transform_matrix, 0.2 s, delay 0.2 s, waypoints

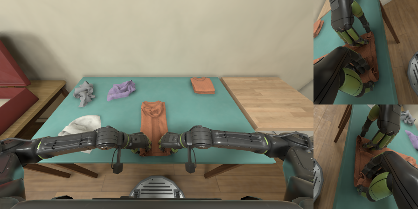R 284 -54 818, 0 0 -100, 34 94 0, 25, tips 15 27 124, 21 68 125, 4 67 125, -13 66 122, -28 70 110. L 282 74 819, 0 0 -100, -35 94 0, 25, tips 15 -27 124, 21 -67 125, 4 -67 125, -13 -66 122, -28 -69 109. Base. Head 0 48. Camera 100 0 1370, 67 0 -74, 0 -100 0
right matrix: -0.941 0.338 0.000 0.284 0.338 0.941 0.001 -0.054 0.001 0.001 -1.000 0.818; gripper: 0.025; thumb: 0.015 0.027 0.124; index: 0.021 0.068 0.125; middle: 0.004 0.067 0.125; ring: -0.013 0.066 0.122; little: -0.028 0.070 0.110
left matrix: -0.938 -0.347 0.003 0.282 -0.347 0.938 0.004 0.074 -0.004 0.003 -1.000 0.819; gripper: 0.025; thumb: 0.015 -0.027 0.124; index: 0.021 -0.067 0.125; middle: 0.004 -0.067 0.125; ring: -0.013 -0.066 0.122; little: -0.028 -0.069 0.109
base: 0.000 0.000 0.000
head: 0.002 0.836

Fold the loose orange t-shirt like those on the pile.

right matrix: -0.936 0.351 -0.004 0.284 0.351 0.936 -0.004 -0.053 0.002 -0.005 -1.000 0.816; gripper: 0.014; thumb: 0.015 0.033 0.124; index: 0.021 0.060 0.125; middle: 0.004 0.059 0.125; ring: -0.013 0.057 0.121; little: -0.028 0.061 0.110
left matrix: -0.935 -0.355 -0.006 0.283 -0.355 0.935 0.000 0.073 0.006 0.002 -1.000 0.817; gripper: 0.013; thumb: 0.015 -0.033 0.124; index: 0.021 -0.059 0.126; middle: 0.004 -0.059 0.125; ring: -0.013 -0.057 0.122; little: -0.027 -0.060 0.109
base: 0.001 0.000 0.000
head: 0.005 0.835
